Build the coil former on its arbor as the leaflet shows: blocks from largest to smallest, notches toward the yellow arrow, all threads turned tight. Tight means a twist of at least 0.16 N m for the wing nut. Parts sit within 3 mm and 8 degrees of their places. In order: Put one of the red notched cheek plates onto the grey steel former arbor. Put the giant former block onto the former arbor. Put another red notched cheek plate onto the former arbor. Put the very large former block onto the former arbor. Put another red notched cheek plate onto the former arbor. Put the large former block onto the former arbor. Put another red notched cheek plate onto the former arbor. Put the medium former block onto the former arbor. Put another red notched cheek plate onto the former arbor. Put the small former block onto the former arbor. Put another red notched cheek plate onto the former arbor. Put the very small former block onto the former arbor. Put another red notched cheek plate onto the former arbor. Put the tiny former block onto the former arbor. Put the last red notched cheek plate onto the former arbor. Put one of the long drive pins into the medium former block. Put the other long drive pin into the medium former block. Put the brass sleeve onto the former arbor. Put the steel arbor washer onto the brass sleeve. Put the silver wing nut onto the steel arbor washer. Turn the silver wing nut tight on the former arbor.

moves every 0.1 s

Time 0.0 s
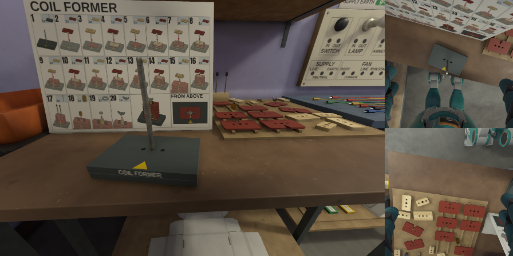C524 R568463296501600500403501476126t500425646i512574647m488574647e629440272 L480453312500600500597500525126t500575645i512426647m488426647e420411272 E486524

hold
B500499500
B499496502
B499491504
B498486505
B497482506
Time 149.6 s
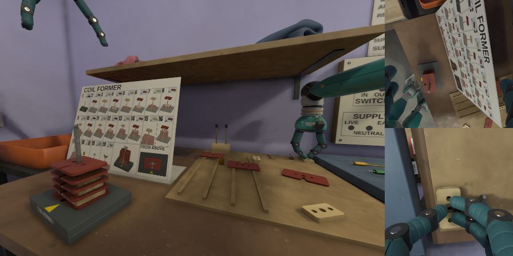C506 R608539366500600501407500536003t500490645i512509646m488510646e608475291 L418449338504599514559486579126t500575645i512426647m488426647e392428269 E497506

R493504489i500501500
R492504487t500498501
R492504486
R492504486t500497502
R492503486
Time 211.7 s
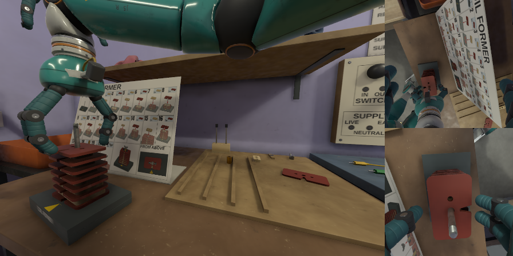C506 R446514308500600498455499411067t500457646i512541646m488542646e519467300 L418448338504599514559486579126t500575645i512426647m488426647e392428269 E497506

R535484486t500504500i500496500m500496500e537488515
R545494492500502500500t500512500i500488500m500488500e546493517
R550506500500503500500t500512500i500488500m500488500e551504516
R549518508499504499500t500512500i500488500m500488500e550514513
R546523514499505499500t500503499i500498500m500498500e546514509
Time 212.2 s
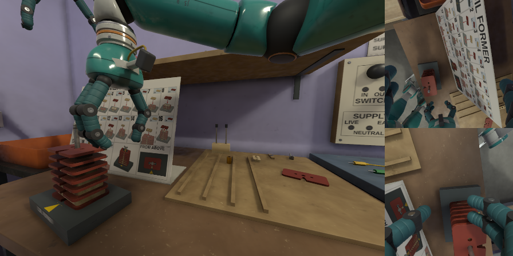C506 R469513306500600499452499413043t500470646i512530646m488530646e543467308 L418449338504599514559486579126t500575645i512426647m488426647e392428269 E497506

R545526517499505499500t500510498i500492499m500492499e545516505
R545525517500504499500t500501500i500499500m500499500
R545524519500504500500t500508498i500494499m500494499
R546523520500505500500t500499501i500499501m500499501
R545519523500506499500t500504500i500497500m500497500
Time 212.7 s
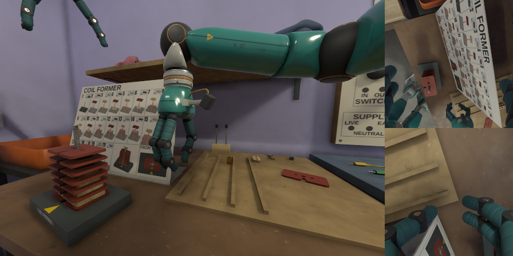C506 R494527315500600498444499417030t500477644i512524646m488524646e568476308 L418449338504599514559486579126t500575645i512426647m488426647e392428269 E497506

R545516525500509499500t500497502i500501501m500500501
R545513528500517499500
R544510530501524500500t500497500i500501500
R542507531501527500500t500499500
R542504533500528499500
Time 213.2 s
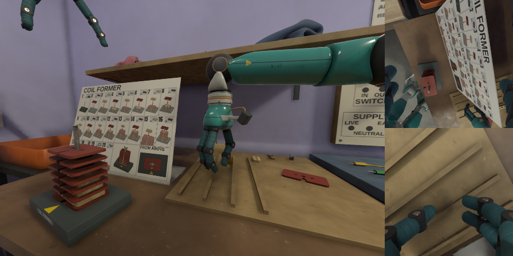C506 R518534330500600499419499441033t500474646i512525647m488524647e587478303 L418449338504599514559486579126t500575645i512426647m488426647e392428269 E497506

R541501535500527499500
R540501535500527499500
R540500536501527500500
R540500536501527500500
R541500535500527499500
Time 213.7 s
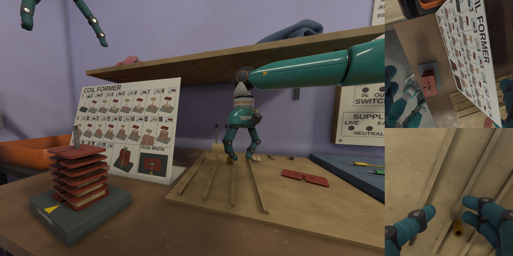C506 R540534350499600499401499488033t500474646i512525646m488524647e595477299 L418449338504599514559486579126t500575645i512426647m488426647e392428269 E497506

R540501535500527499500
R539500535501526500500
R536501532501524500500
R526502524501517499500
R515503516500509499500
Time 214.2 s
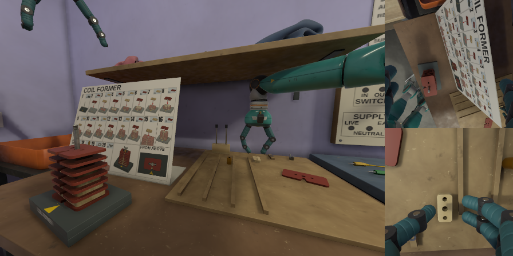C506 R560534367500600500405500532033t500474646i512525646m488524647e594477300 L418449338504599514559486579126t500575645i512426647m488426647e392428269 E497506

R506502509500504500500
hold
hold
hold
R501504499
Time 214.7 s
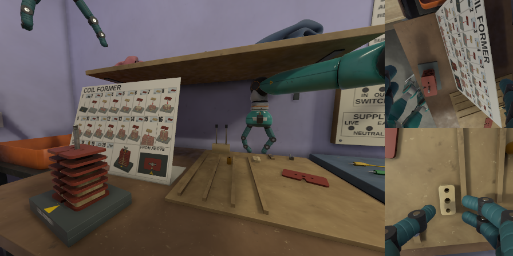C506 R561535369500600500407500536033t500474646i512525646m488524647e592478301 L418449338504599514559486579126t500575645i512426647m488426647e392428269 E497506

R503508498
R504511498
R503511498
R501510499
R500507500
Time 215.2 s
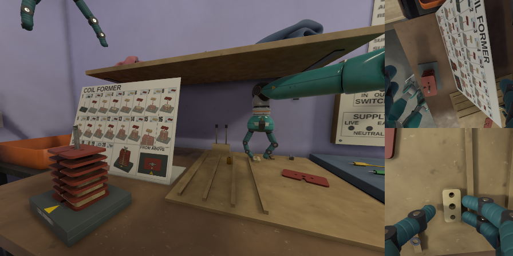C506 R563540368500600500407500536033t500474646i512525646m488524647e594480300 L418449338504599514560486579126t500575645i512426647m488426647e392428269 E497506

R500504500
hold
R502501499
R504501498m500501500
R505500498
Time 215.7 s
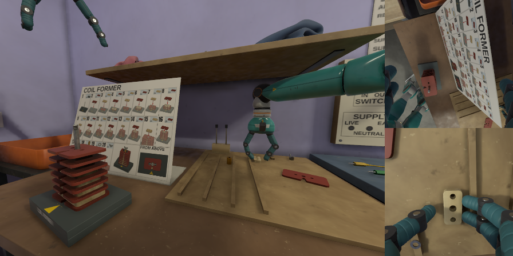C506 R564541368500600500406500535033t500474646i512525646m488524647e594480299 L418449338504599514560486579126t500575645i512426647m488426647e392428269 E497506

R505500499
R503500499
hold
R499501500
R499503501
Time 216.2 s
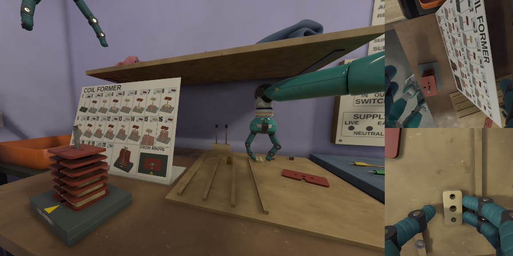C506 R565541367500600500407500535034t500474646i512525646m488525647e595480299 L418449338504599514559486579126t500575645i512426647m488426647e392428269 E497506

R499504501
R499504501
R499503500
Rt500505500i500495500m500494500
hold
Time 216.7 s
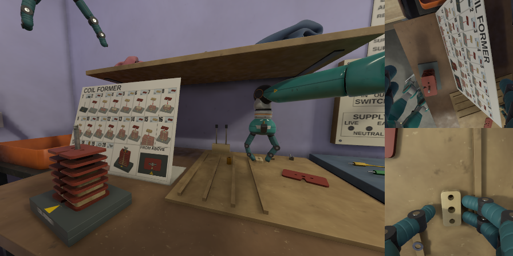C506 R564542368500600500407500536033t500474646i512524646m488524647e595481299 L418449338504599514560486579126t500575645i512426647m488426647e392428269 E497506

hold
Rt500506500i500495500m500494500
Rt500506500i500495500m500494500
Rt500506500i500495500m500494500
Rt500502499i500499500m500499499
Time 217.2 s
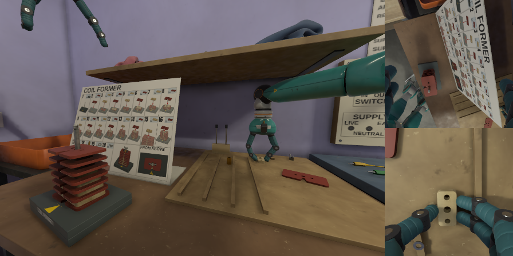C506 R565542368500600500407500536022t500478647i512517647m488516647e595481299 L418449338504599514559486579126t500575645i512426647m488426647e392428269 E497506

Rt500511496i500494498m500493497
Rt500519492i500488495m500487494
Rt500524489i500484493m500483493
Rt500523490
Rm500483493
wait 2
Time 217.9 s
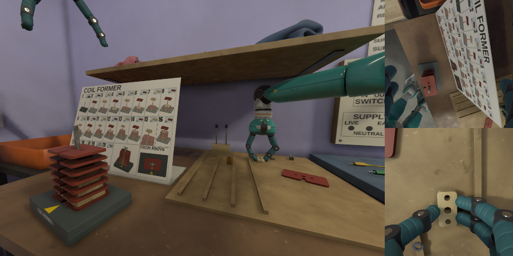C506 R564542368500600500407500536019t500480645i512516646m488516646e595481299 L418449338504599514559486579126t500575645i512426647m488426647e392428269 E497506

R499494500
R498486499500499500500
R492478494501496500500
R483477487500493500500
R471485478500489500500
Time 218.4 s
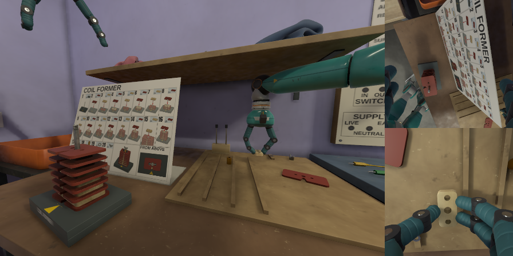C506 R561534365500600500405500530018t500481645i512516646m488516646e596477299 L418449338504599514560486579126t500575645i512426647m488426647e392428269 E497506

R461494472500485500500e503495498
R457500469500484500500e499497501
R456500468499483500500
R456500467499483500500
R456499468500483501500
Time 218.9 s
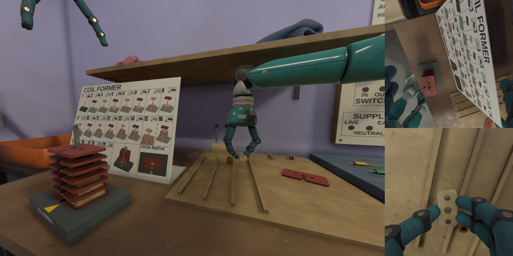C506 R535533347500600501400500498018t500481645i512516646m488516646e595476299 L418449338504599514559486579126t500575645i512426647m488426647e392428269 E497506

R456499468500483501500
R456499469499483500500
R456497470499483500500
R455493472500483500500
R455488475500483500500
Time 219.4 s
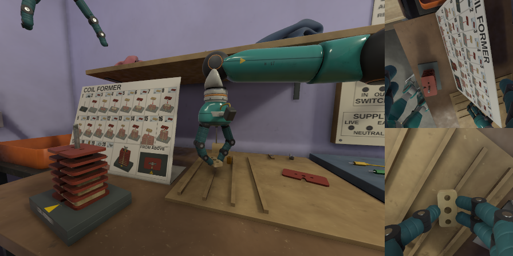C506 R514531332500600501405500469018t500481645i512516646m488516646e583477304 L418449338504599514560486579126t500575645i512426647m488426647e392428269 E497506

R454485476499482501500
R454481479499482501500
R455477482500482500500
R456474486500483500500
R457471488500483501500
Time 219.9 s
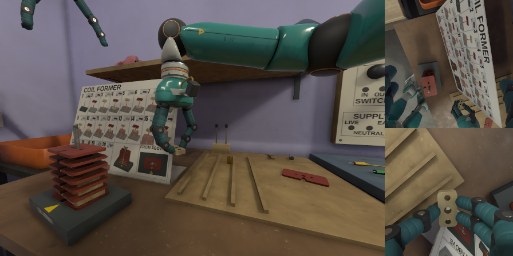C506 R486518321500600500422500437018t500481645i512516646m488516646e562472309 L418449338504599514559486579126t500575645i512426647m488426647e392428269 E497506

R457469490500483501500
R458468491500483501500
R457468490500483501500
R458470490500483500500e458468488
R458475489500484500500e458471486
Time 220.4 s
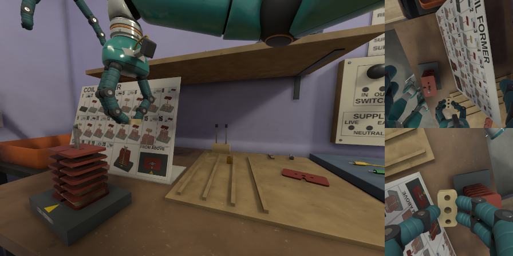C506 R463501316500600500446500416018t500481645i512516646m488516646e538459306 L418449338504599514560486579126t500575645i512426647m488426647e392428269 E497506

R458480488501486501500e458483484
R461490486500492501500e461491483 Le500498499
R466496486t500521491i500483493e467493484
R473501488e473500487
R481501492e481499490
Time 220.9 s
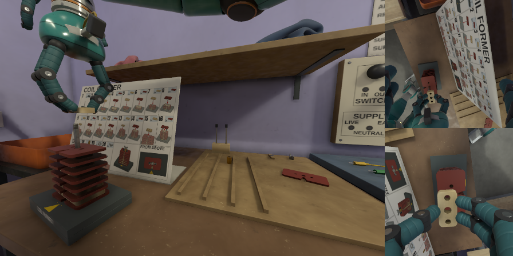C506 R445498309500600500455500411018t500481645i512516646m488516646e519454297 L418448338504599514559486579126t500575645i512426647m488426647e392427269 E497506

R491502496e491501496
Re498501499 Le499500500
R500499500
hold
R500499500500499500500
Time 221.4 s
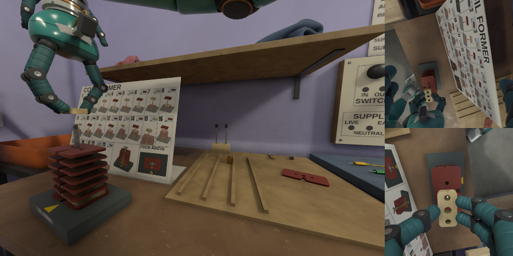C506 R444498308499600500455500411018t500481645i512516646m488516646e516454296 L418449338504599514559486579126t500575645i512426647m488426647e392428269 E497506

R500505500
R500510500499498499500
R500512500
R500511500499499500500
R500509499
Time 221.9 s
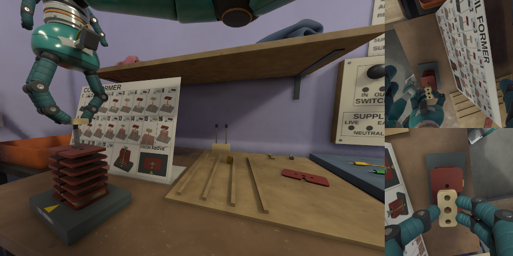C506 R444503308500600498457499410018t500481645i512516646m488516646e516457296 L418449338504599514560486579126t500575645i512426647m488426647e392428269 E497506

R500508500
R500508500
R500508500
hold
hold
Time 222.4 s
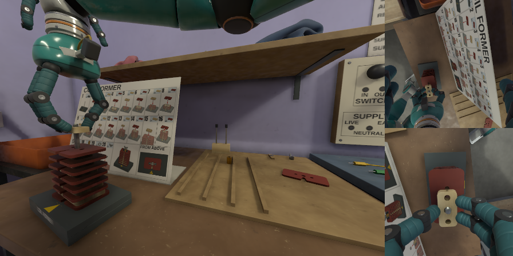C506 R444506308500600498457499410018t500480645i512516646m488516646e517459297 L418449338504599514559486579126t500575645i512426647m488426647e392428269 E497506

R500500500
hold
R500501500
R500505500
R500510500
R500513500
R500514499
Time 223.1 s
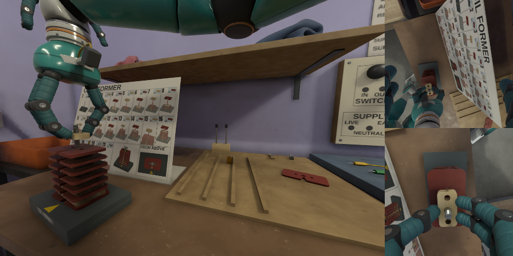C506 R444510308500600498457499410018t500480645i512516646m488516646e517461298 L418449338504599514559486579126t500575645i512426647m488426647e392428269 E497506

R500511499
R500508500t500516494i500487495m500487495
Rt500505499i500496499m500495499
Rt500499500i500501500m500501500
Rt500498500i500502500m500502500
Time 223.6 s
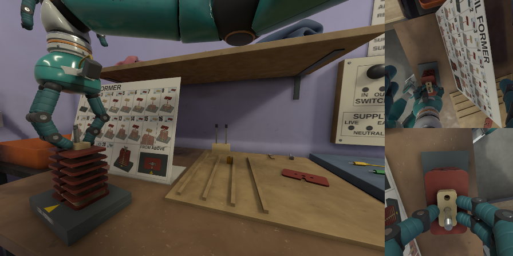C506 R444514308500600498457499410021t500479646i512517646m488517647e517463298 L418449338504599514559486579126t500575645i512426647m488426647e392428269 E497506

Rt500497500i500503500m500503500
R500500500t500497500i500504500m500504500
Rt500496500i500505500m500506500
Rt500498500
Ri500503500m500504500
